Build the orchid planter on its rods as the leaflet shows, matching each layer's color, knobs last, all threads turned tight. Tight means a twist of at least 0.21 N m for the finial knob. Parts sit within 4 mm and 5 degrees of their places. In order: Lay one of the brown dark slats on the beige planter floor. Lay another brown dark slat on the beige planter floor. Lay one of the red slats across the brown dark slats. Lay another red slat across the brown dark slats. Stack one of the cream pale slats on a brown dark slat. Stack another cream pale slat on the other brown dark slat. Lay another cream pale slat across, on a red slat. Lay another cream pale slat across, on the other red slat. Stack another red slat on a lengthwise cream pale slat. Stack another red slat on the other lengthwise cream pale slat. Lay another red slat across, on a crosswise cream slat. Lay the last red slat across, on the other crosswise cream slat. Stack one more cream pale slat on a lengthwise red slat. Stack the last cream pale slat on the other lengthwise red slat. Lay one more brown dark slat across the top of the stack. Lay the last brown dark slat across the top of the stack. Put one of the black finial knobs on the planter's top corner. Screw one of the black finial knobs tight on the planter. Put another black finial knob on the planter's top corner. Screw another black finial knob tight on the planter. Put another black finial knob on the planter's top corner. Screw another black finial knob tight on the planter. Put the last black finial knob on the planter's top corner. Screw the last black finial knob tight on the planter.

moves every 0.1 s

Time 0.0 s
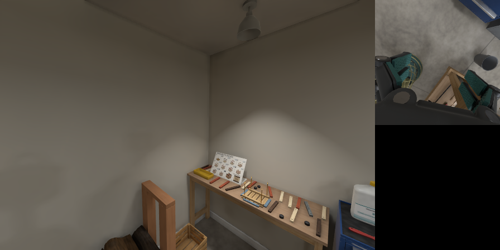C506 R662663282500600500585500447112e672548177 E532506

R499500500
E491510
E469535
E439568
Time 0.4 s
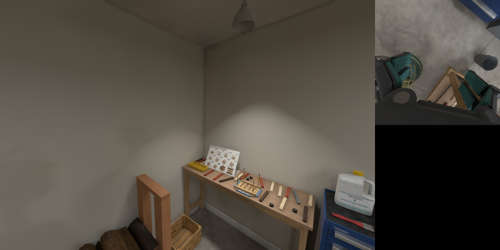C509 R660662288500600500587500450112e674547183 E530509

E414596
E402610
E408603
E431578
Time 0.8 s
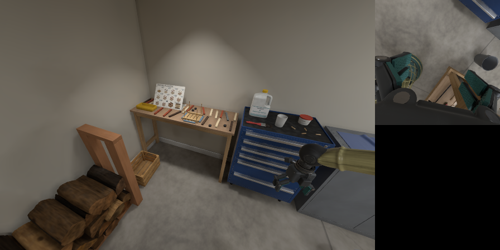C536 R620650350500600500599500490112e676535260 E505536

hold
hold
R499499500
hold
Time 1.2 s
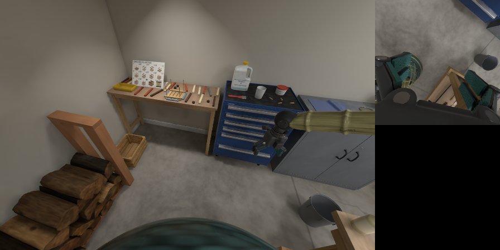C542 R609648362500600500600500499112e672533277 E500542

hold
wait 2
R496497502500502500468
R491493504500505500500
R483487507500509500500
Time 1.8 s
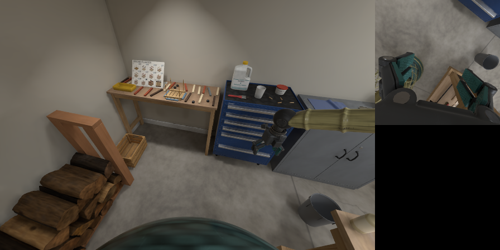C542 R607647362500600500600500497104e671532279 E500542

R474482511500513500500
R463478516500518500500
R455477520500522500500
R448480523500524500500
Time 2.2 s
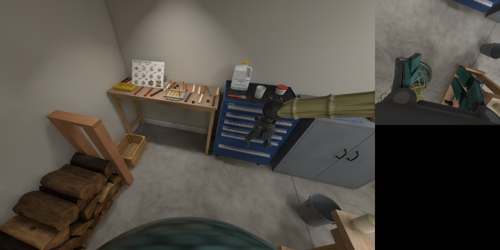C542 R592638369500600500595500470080e661521290 E500542

R444486524500525500500
R442491526500526500500
R442496526500526500500
R443499525500525501500e447484543
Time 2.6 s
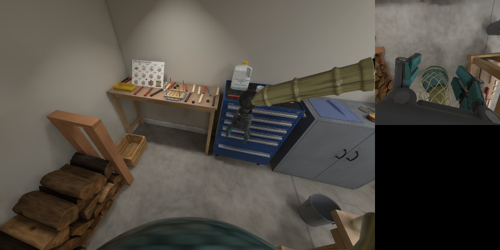C542 R568634381501600499577499436080e640511311 E500542

R447500523501523501500e451488536
R455500520501520501500e458492529
R465500516501515501500
R478499511501510501500
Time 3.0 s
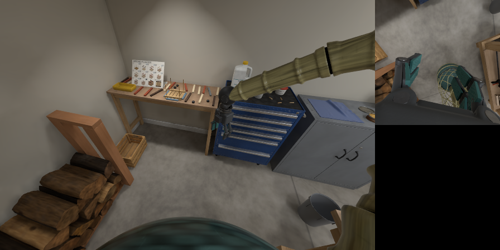C542 R549634389501600499555499416080e621507324 E500542

R486499506501506501500
R494500503500503500500
R498500501500501500500
hold
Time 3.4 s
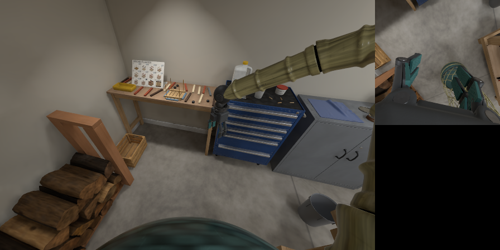C542 R545634391500600500549499413080e617506327 E500542

hold
hold
B502500501
B507500502
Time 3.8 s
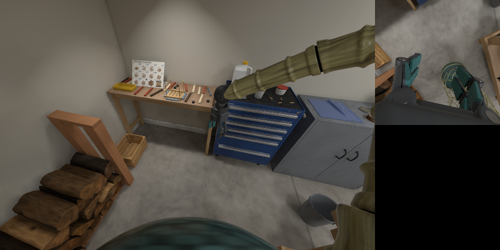C542 R545634391500600500550500413080e618506327 E500542

B512500503
B516500505
B521500507
B526500508
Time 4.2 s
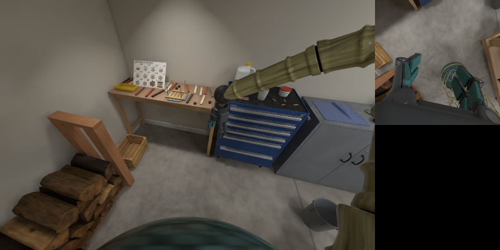C542 R545634391500600500550500413080e618506327 E500542

B531500510
B536500511
B540500513
B543501514
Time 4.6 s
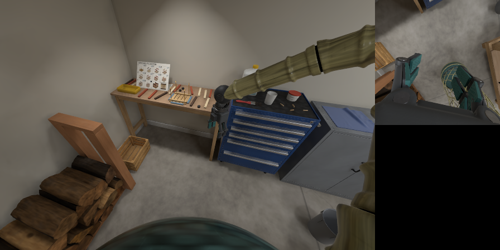C542 R545634391500600500550500413080e618506326 E500542

B547501515
B550501514
B554501516
B557501517
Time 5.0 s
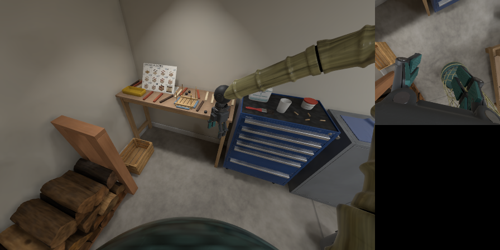C542 R545634391500600500550500413080e618506327 E500542

B559501518
B562501519
B564501520
R499500500 B566501520
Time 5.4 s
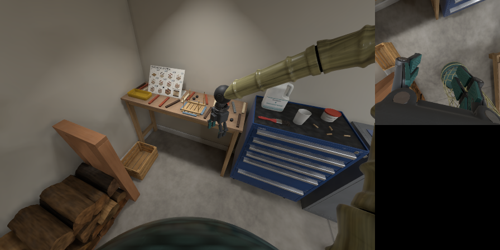C542 R545634391500600500550500413080e617506332 E500542

B566501520
B568501521
B568502521
B568502522
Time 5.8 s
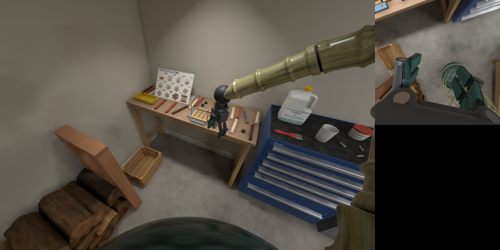C542 R545634391500600500550500413080e617506327 E500542

B567501520
B568501519
B567501521
B566502521
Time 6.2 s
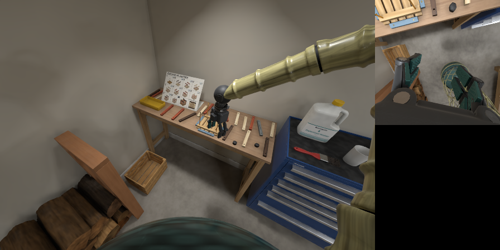C542 R544634391500600500550500413080e617506327 E500542

B563501520
B562501517
B560501518
B557501518
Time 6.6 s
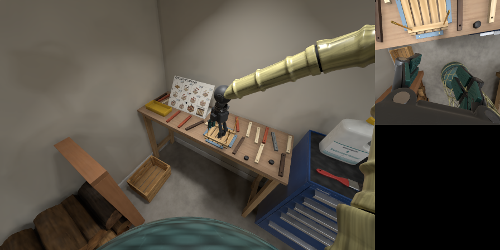C542 R545634391500600500550500413080e617506331 E500542

B554501517
B551501516
B547501514
R500499499 B543501513
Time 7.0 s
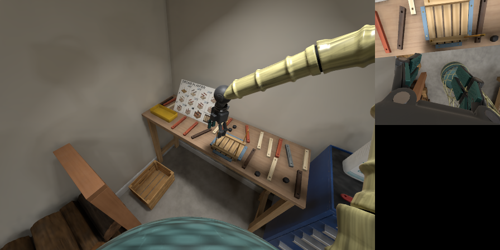C542 R545634391500600500550500413080e617506329 E500542

B540501512
B536501510
B531501508
B526500507
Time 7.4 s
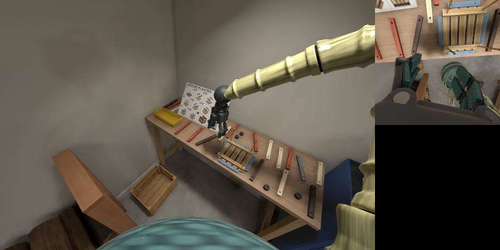C542 R545634391500600500550500413080e617506328 E500542

B521500505
B517500505
B512500505
B507500504
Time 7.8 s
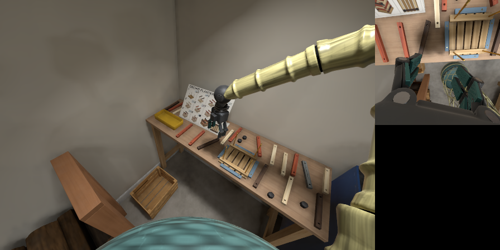C542 R545634391500600500550500413080e618506326 E500542

hold
hold
hold
hold
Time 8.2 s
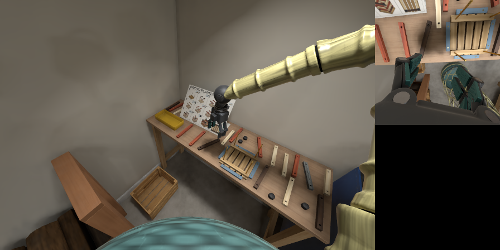C542 R545634391500600500550500413080e618507327 E500542

hold
hold
hold
E495500
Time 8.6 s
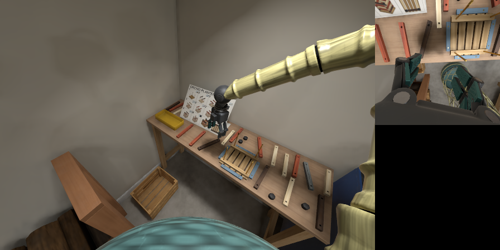C542 R545634391500600500550500413080e618507327 E500542

E475503
E445508
E418512
E407514
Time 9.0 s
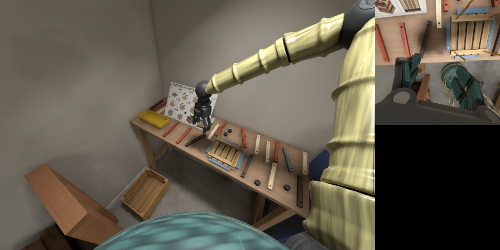C544 R515633397500600500565500424080e598506346 E490544

E418512
E447508
hold
hold
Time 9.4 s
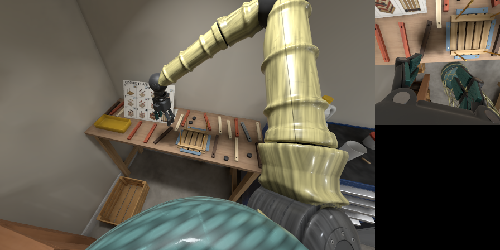C546 R468632395500600500583500444080e562505369 E474546

hold
hold
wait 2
R497500503500500500460
R494503507500500500460
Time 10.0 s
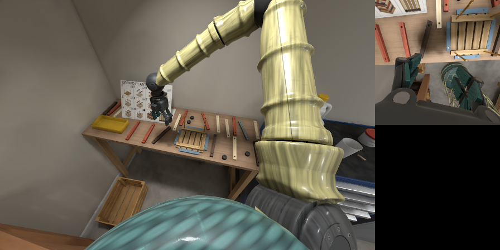C546 R466632395500600500584500445079e560505370 E473546

R491511510500500500460
R490521513500501500467
R489533514
R489544514
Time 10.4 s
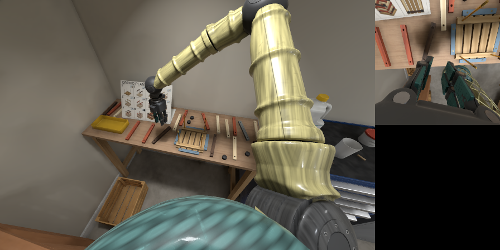C546 R462641400500600500583499444031e554512375 E473546

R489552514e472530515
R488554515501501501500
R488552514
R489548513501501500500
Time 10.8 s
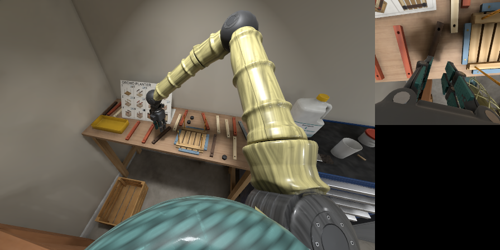C546 R457664407500600499583499444031e543527381 E473546

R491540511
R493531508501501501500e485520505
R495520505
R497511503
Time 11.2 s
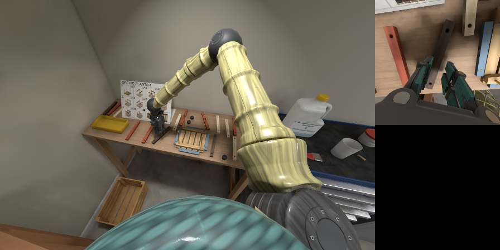C546 R454678410500600500582500443031e536537384 E473546

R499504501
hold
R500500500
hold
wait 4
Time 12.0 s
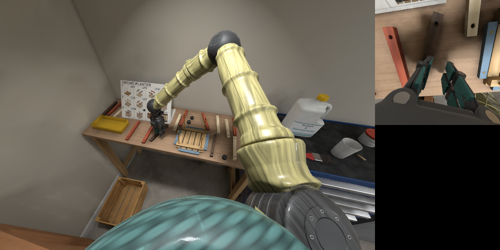C546 R454680411500600500582500443031e535538384 E473546

R498500502
R495500505
R491500509
R488499511500499500500
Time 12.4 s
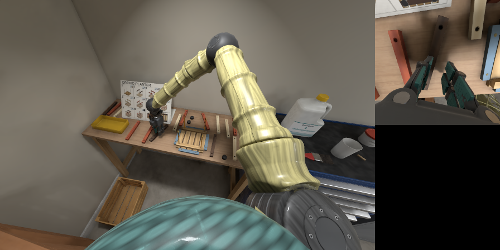C546 R451680414500600500582500443031e534540385 E473546

R490499510
R494499507
R497500503
hold
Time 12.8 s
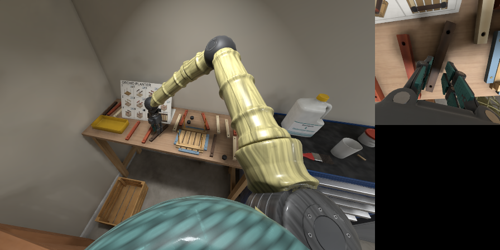C546 R449679417500600500582500443031e532542385 E473546

hold
hold
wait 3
R500505500
R500510500
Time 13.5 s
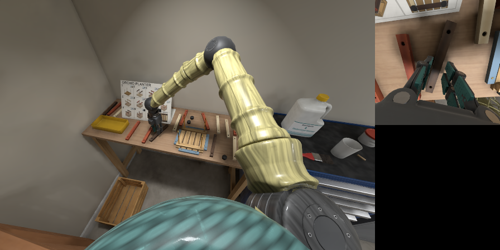C546 R449681417500600500582500443031e532542385 E473546

R500513500
R500513501
R500510500
R500506500
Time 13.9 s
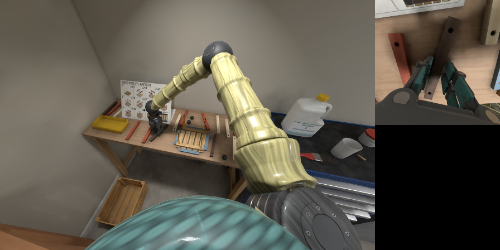C546 R449686417500600500582500443031e531546386 E473546

R500502500
hold
hold
R500499500500500500469
hold
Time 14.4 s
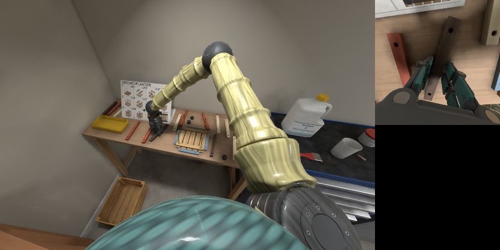C546 R449686417500600500582500443028e531547386 E473546

hold
hold
R500499499
R500495499
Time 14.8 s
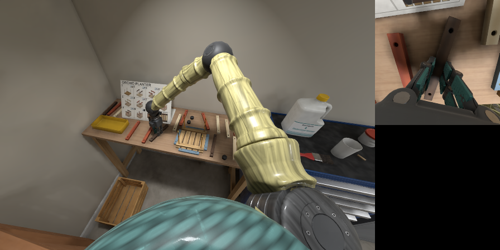C546 R449686417500600500582500443021e531546386 E473546

R500489500
R502479499e505484497
R507471498e511478496
R517463495500496500500e524471495
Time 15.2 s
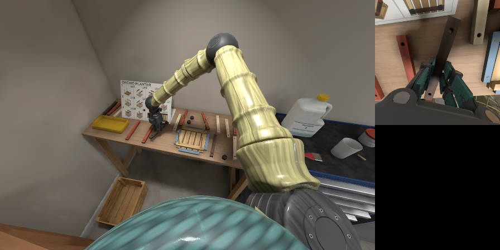C546 R451676416500600501583501444021e534540385 E473546

R528459492499493499500
R536455491499492499500
R539453490499492500500
R538452490499492500500
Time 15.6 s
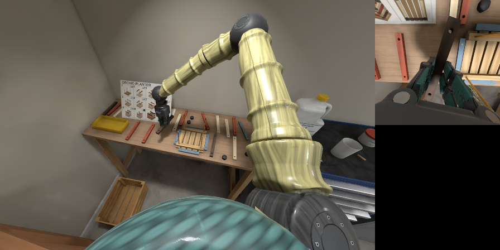C546 R464659413499600500588501453021e552526381 E473546

R538451489499491499500e549469483
R538453489499491499500
R538455489499491499500
R543466489499492499500
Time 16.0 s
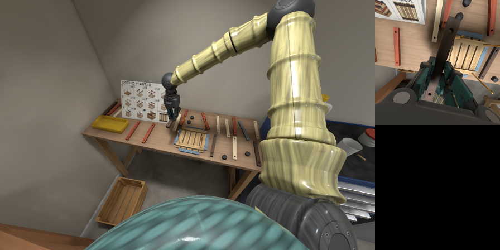C546 R483637408499600500594501467021e575514373 E473546

R546482488500492499500
R540500490500493499500
R529512492499495499500
R517514495499497499500
